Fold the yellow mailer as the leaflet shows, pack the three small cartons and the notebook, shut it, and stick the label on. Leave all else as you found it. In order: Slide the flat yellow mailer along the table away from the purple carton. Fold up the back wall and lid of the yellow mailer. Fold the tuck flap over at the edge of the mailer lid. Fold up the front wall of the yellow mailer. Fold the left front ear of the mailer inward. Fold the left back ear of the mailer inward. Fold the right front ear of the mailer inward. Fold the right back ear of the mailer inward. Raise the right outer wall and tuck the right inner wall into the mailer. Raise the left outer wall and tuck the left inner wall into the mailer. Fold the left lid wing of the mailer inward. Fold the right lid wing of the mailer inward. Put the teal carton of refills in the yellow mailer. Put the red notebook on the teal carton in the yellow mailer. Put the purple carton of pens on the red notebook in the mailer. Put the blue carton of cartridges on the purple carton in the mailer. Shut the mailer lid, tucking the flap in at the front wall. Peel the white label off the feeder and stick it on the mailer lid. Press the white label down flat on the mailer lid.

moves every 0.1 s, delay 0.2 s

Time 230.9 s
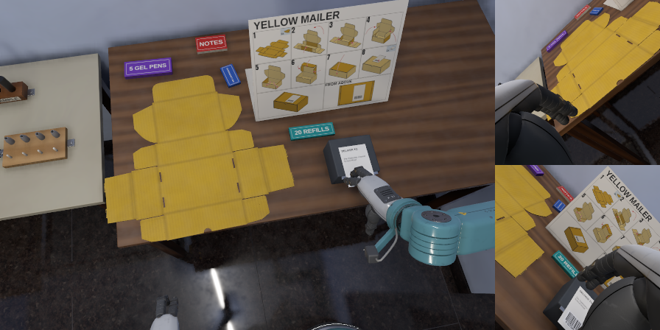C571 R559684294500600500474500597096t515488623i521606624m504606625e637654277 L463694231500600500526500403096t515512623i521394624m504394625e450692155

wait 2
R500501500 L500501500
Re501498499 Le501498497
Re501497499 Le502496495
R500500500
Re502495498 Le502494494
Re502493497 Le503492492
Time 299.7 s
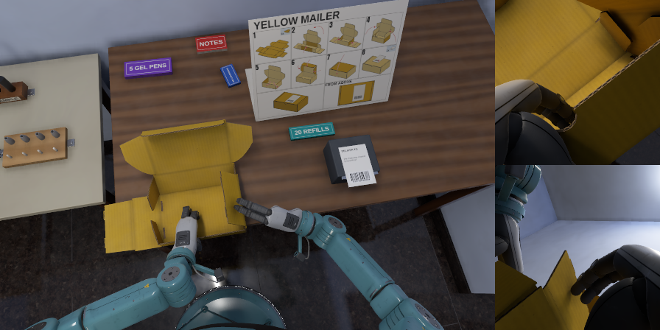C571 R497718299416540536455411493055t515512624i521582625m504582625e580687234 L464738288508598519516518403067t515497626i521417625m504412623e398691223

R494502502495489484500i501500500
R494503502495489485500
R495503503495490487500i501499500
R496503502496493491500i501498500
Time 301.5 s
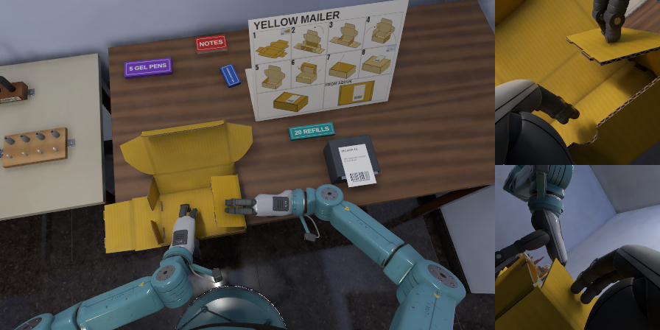C571 R494720299425565512434426490056t515512624i521583625m504582625e585677249 L464729286509598515515514402096t515512623i521399626m504393625e396690225

L476461516499518492500e453469508
L465468522498516491500e449463504
Ri500493500 L460473526497512491500e454461500
L458475527497507489500e460463495
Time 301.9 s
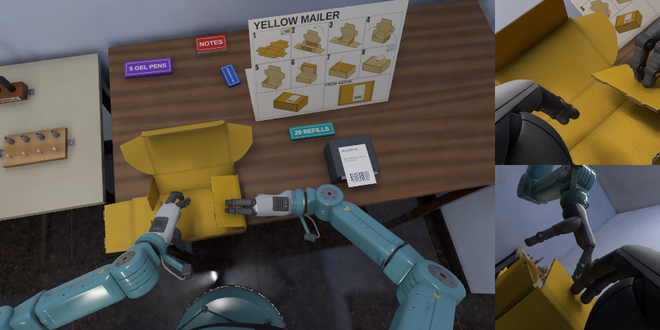C571 R494720299425565512434426489056t515512624i521582625m504582625e585677249 L456710292523597509494511401096t515512623i521399626m504394625e378678229

L457476527497503486500e466466491
L457477527497498481500e471470487
L458478527497495478500
L462483529498491475500
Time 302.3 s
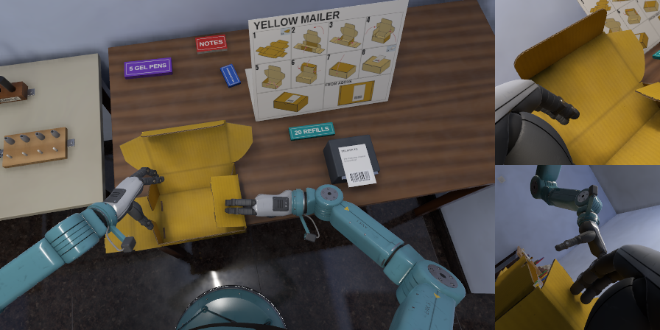C571 R494720299425565512434426489055t515512624i521582626m504582625e585677249 L441701302539592504489509401096t515512623i521399626m504394625e366666228

L468487532499489473500
L478496533499487473500
L488502535498488475500
Ri500494499 L495506541499492483500
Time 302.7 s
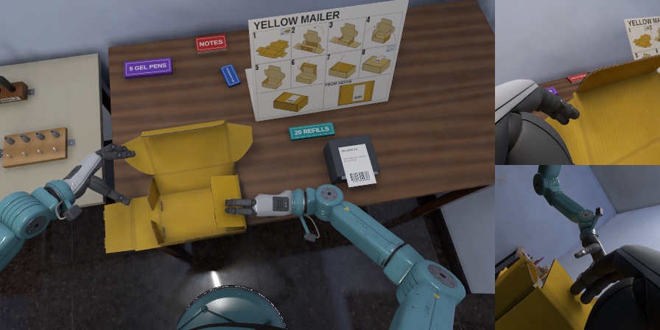C571 R494720299425565512434426489055t515512624i521582626m504582625e585677249 L427693315568573508505507400096t515512623i521399626m504394625e360659223

L500507545
L513509530
L528511510
L537513497
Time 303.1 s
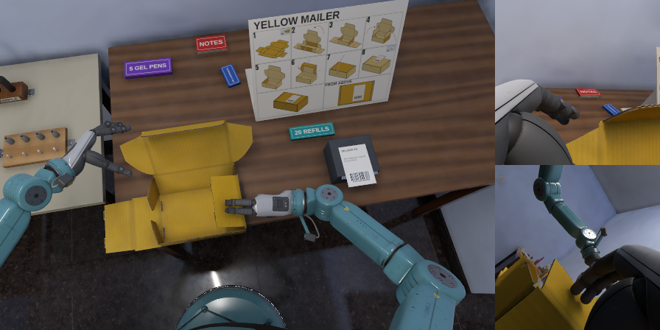C571 R494720299425565512434426489055t515512624i521582625m504582625e585677249 L427695332580558514515503401096t515512623i521399626m504394625e367664231

L540512493
L534507491
L526501489i500495498
L516495485i500494498
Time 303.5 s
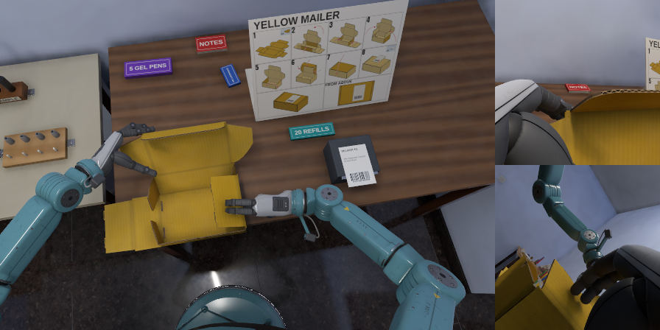C571 R494720299425565512433426489055t515512624i521580625m504582625e585677249 L441699331580558514515504401096t515512623i521398626m504394625e373669235

L509492479
Ri500497500 L505488475i500494498
L505487472i500499500
Ri500498500 L505488473
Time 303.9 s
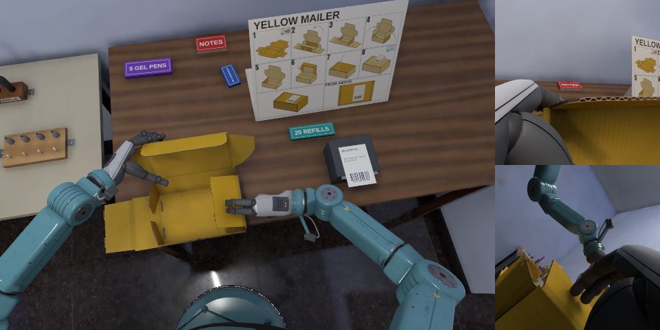C571 R494720299426566512433426489054t515512624i521580625m504582625e585677249 L447697323580559515515504401096t515512623i521393624m504394625e374673231

L505491475i500502501e491500484
Ri500499500 L504494477
L504496478
L503496479
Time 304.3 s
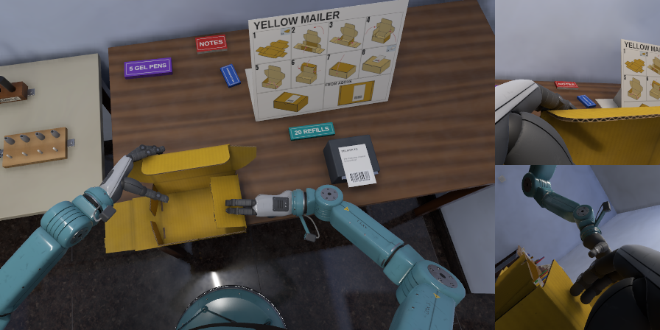C571 R494720299425565512433426489054t515512624i521580625m504582625e585677249 L449693312580559515516504401096t515512623i521393624m504394625e371674224

Ri500499500 L504497481
L502498489
Ri500500501
L500500500
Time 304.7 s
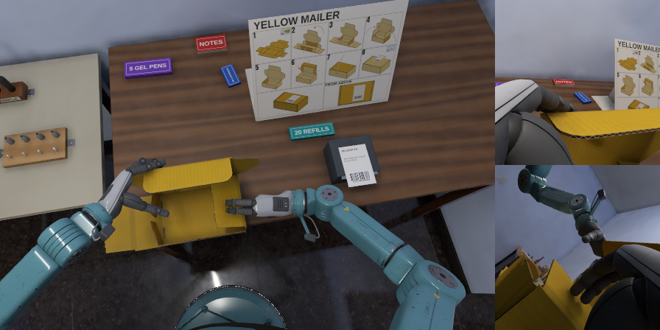C571 R494720299425565513433426489055t515512624i521580625m504582625e585677249 L450691304580559515515504401096t515512623i521394624m504394625e369674218

hold
hold
Ri500500499
hold
L500500499
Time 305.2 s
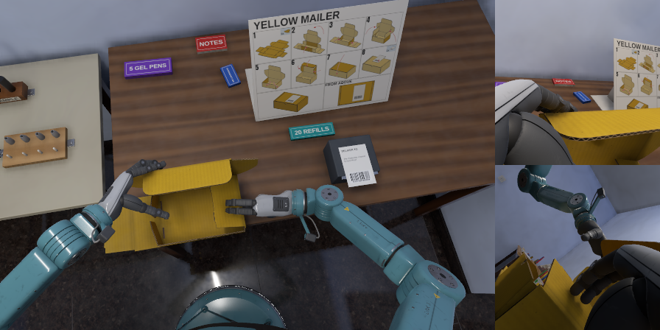C571 R494720299425565513433426489055t515512624i521581626m504582625e585677249 L450691304580559514515504401096t515512623i521394624m504394625e369674217

hold
hold
hold
L495500508
L489499515
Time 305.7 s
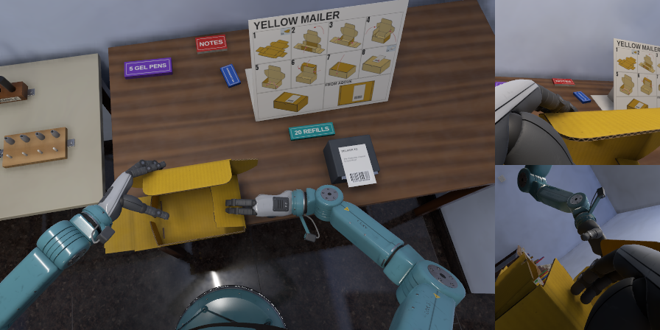C571 R494720299425565513433426489055t515512624i521582625m504582625e585677249 L450691304580559514515504401096t515512623i521394624m504394625e369674217

Ri500499501 L483498514
L478496507
L467492501
L458489498
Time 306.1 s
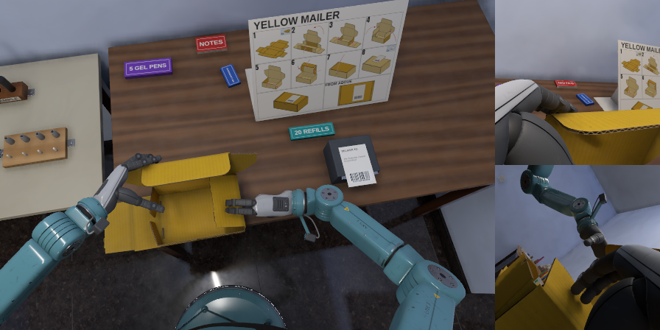C571 R494720299425565513433426489056t515512624i521582625m504582625e585677249 L446691308580559514515503401096t515512623i521395624m504394625e367672219

L459490498
L465493497
L465503488499497501500
Ri501499499 L463515480497494502500
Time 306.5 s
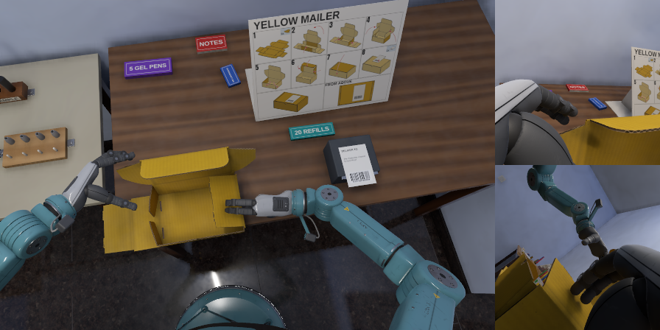C571 R494720299425565513433426489055t515512624i521582626m504582625e585677249 L430686308580559515515504401096t515512623i521395624m504394625e356658214

Ri501498499 L473530474495489500500
L486541474493486496500
L497548476494485491500
Ri500498500 L503550480496488488500
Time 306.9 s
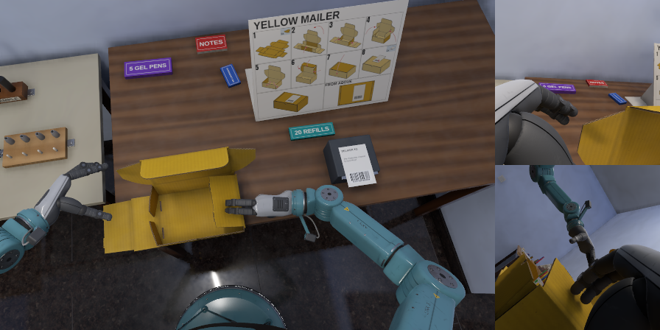C571 R494720299425565513433426489056t515512624i521582625m504582625e585677249 L417692301577560519524500403096t515512623i521395624m504394625e353653205

L511549487498496490500
L518546495500505493500
Ri500498500 L521538502501511498500
L519531505502514503500
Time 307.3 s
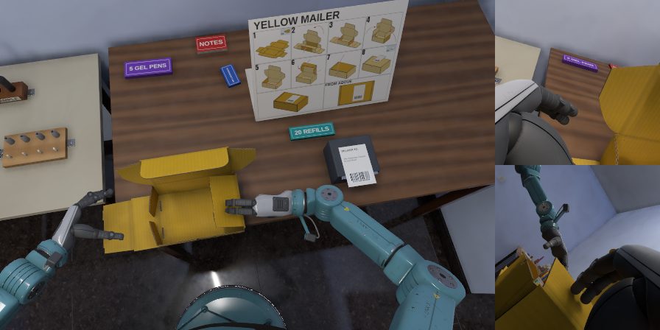C571 R494720299425565513433426489055t515512624i521582625m504582625e585677249 L418712293582551527537489408096t515512623i521395624m504394625e358664196

L518527505503515506500
L513520502502512505500e503494532
L507510500e503499513
Ri500497500 L502503499
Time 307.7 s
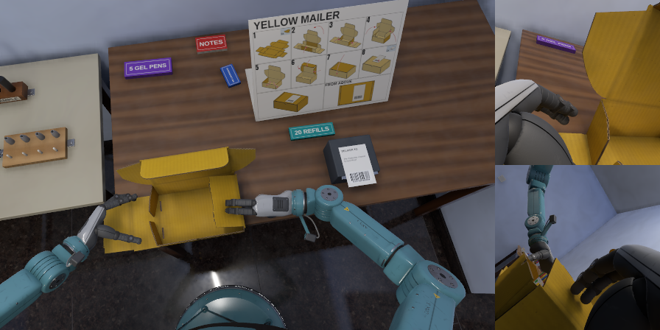C571 R494720299425565513433426489056t515512624i521582625m504582625e585677249 L427726294585551514520493402096t515512623i521395624m504394625e358662214

hold
hold
hold
Lt500504499i500495498m500498499
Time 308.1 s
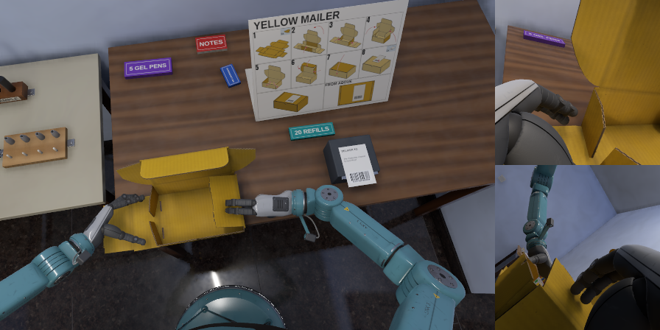C571 R494720299425565513433426489055t515512624i521582625m504582625e585677249 L429728294585552510515494401096t515512623i521395624m504394625e359661217

Lt500512495i500486493m500491495
Lt500518489i500480487m500484490
Lt501519486i500482486m500484488
Lt499513489i500487489m500485489
Ri500497501 Lt499507493i500493493m500490492
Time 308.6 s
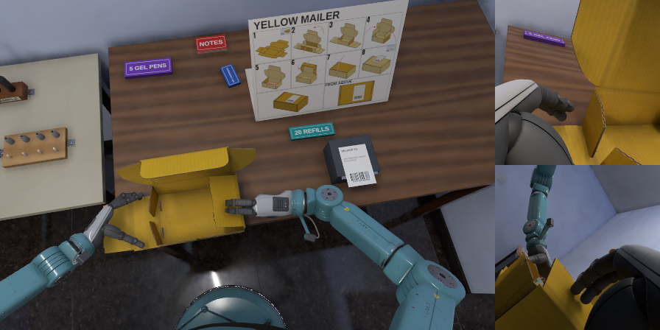C571 R494720299425565513433426489055t515512624i521582625m504582625e585677249 L429728294585552510515494401096t515523618i521383619m504385620e359661217

Lt497502497
Lt498501499
Lt501500499i504500502m500506508
Li505491494m500503506
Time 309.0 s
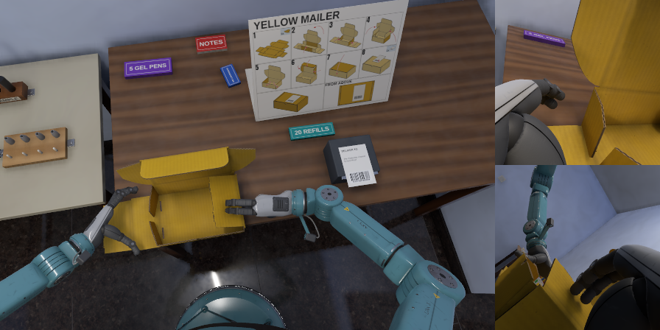C571 R494720299425565513433426489055t515512624i521582626m504582625e585677249 L429728294585553510515494401096t514536607i521370607m504370609e359661217

Ri500498499 Li504490493m500500504
Li502489490m500494499
Li501494494m500494499
Lm500494498
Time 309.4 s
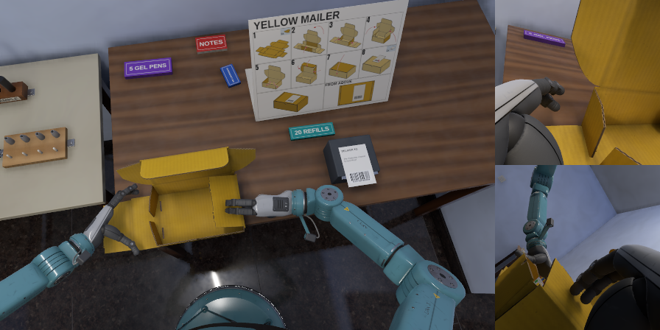C571 R494720299425565513433426489055t515512624i521581626m504582625e585677249 L429729294585553510515494401096t515536606i526363603m504372614e359661217

Lm500494498
Lm500494498
Ri499498500 Lm501494498
Lm501495498
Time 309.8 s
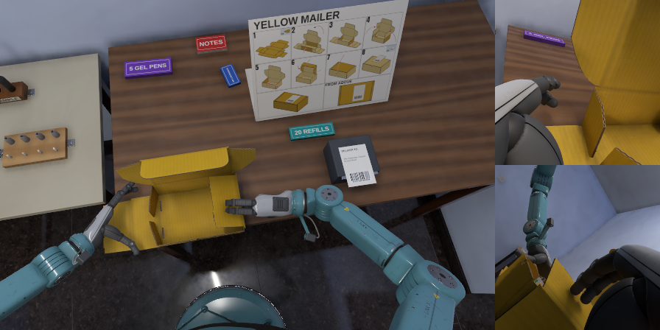C571 R494720299425565513433426489055t515512624i521582625m504582625e585677249 L428728294585553510515494401096t515536606i526357597m504364612e359661217

Lm500494497
Ri500499500 Lm500494496
Lm500494496
Lm500494496
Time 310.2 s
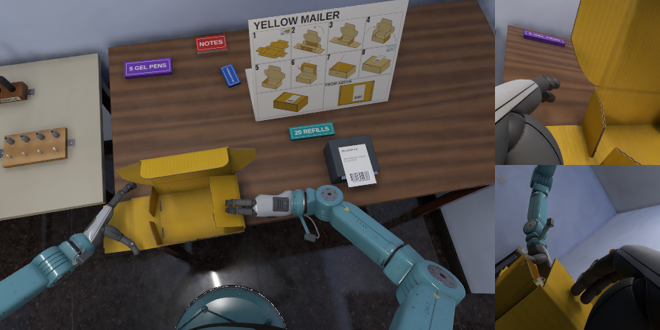C571 R494720299425565513433426489055t515512624i520581625m504582625e585677249 L429728294585552510515494401096t515536606i526357597m504354608e359661217

L503503500501500499500m500495496
L509508500502500496500
Ri501499500 L514512500503499494500m500499498
L515513500503499494500m500497496
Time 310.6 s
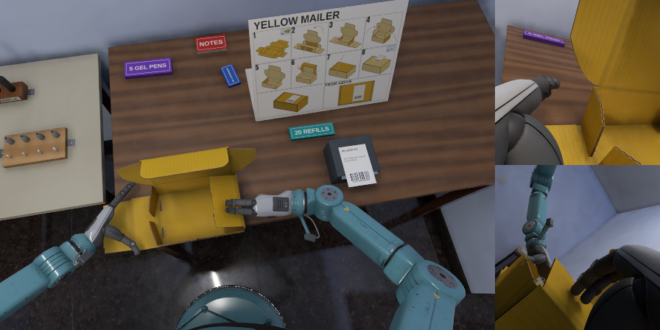C571 R494720299425565513433426489055t515512624i521581625m504582625e585677249 L430730294586550510515495401096t515536606i527357597m504348604e360663217

L515512501503499494500m500496495
L515511501504500494500
L515508501503500495500
L514505502
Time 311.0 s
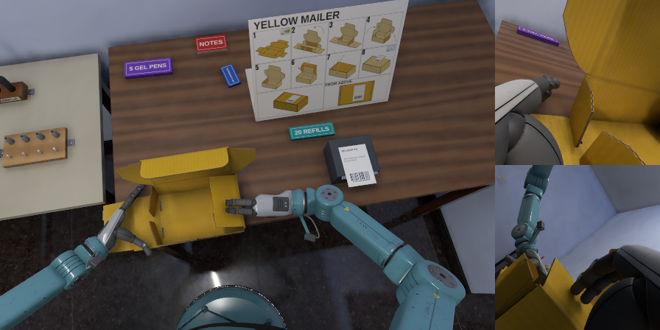C571 R494720299425565513433426489055t515512624i521582625m504582625e585677249 L436734294589543513516497401096t515536606i527357597m504347603e365669218

L513502503500499498500
Ri500499500 L513502502500500498500
L509501501500500498500
L505500501
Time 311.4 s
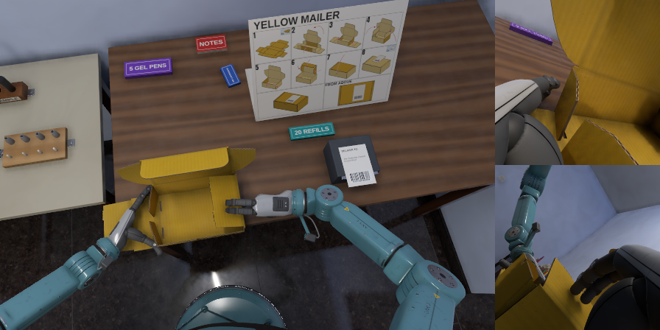C571 R494720299425565513433426489055t515512624i521582625m504582625e585677249 L442736295591539514516498401096t515536606i527357597m504346602e369674219

Lt500500501
hold
hold
L501500503t501497503i496513511m500505504
Ri501500500 L501500505t501499501i495513510m500523508
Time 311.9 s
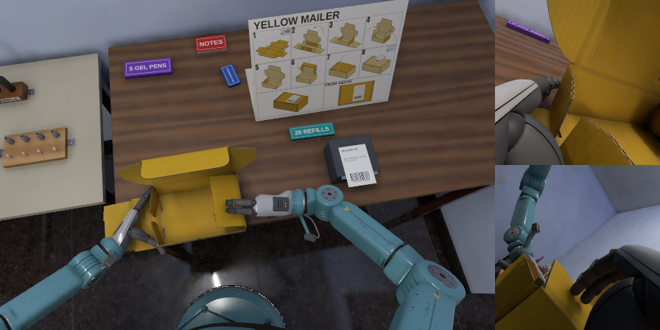C571 R494720299425565513433426489055t515512624i521581625m504582625e585677249 L443736295592537514515498401096t514537606i527357597m504346602e370675220

Lm500520505
Ri500501500 Li497507504m500514500
Lt502499500i497506503m500502496
Li498506503m500502498
